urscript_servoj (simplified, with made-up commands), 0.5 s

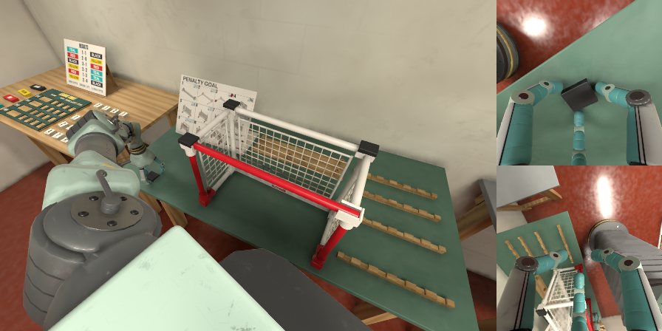R joints 121 59 -89 107 -123 144 27, 404 -328 484, 0 -1 -100, -85 52 0, 41, tips 0 -29 147, 25 15 147, -25 14 146. L joints 53 73 -118 34 -50 58 31, 246 764 17, 0 0 -100, -24 97 0, 58, tips 0 37 147, 32 -18 147, -32 -19 147. Torso joints 408. Base. Head 41 47. Camera 85 54 713, 51 45 -73, 66 -75 0
right: servoj([2.1057, 1.0324, -1.5567, 1.8694, -2.1467, 2.5123, 0.4697])
right: rq_move(181)
right: set_thumb([0.000, -0.029, 0.147])
right: set_index([0.025, 0.015, 0.147])
right: set_middle([-0.025, 0.014, 0.146])
left: servoj([0.9305, 1.2797, -2.0673, 0.5973, -0.8738, 1.0209, 0.5339])
left: rq_move(150)
left: set_thumb([0.000, 0.037, 0.147])
left: set_index([0.032, -0.018, 0.147])
left: set_middle([-0.032, -0.019, 0.147])
set_torso([0.408])
set_base([0.000, 0.000, 0.0000])
set_head([0.7161, 0.8206])

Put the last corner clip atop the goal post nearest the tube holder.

right: set_index([0.024, 0.014, 0.146])
left: servoj([0.9278, 1.2764, -2.0661, 0.5899, -0.8713, 1.0239, 0.5305])
left: rq_move(171)
left: set_thumb([0.000, 0.031, 0.147])
left: set_index([0.027, -0.016, 0.147])
left: set_middle([-0.027, -0.016, 0.147])
set_base([0.000, 0.000, -0.0001])
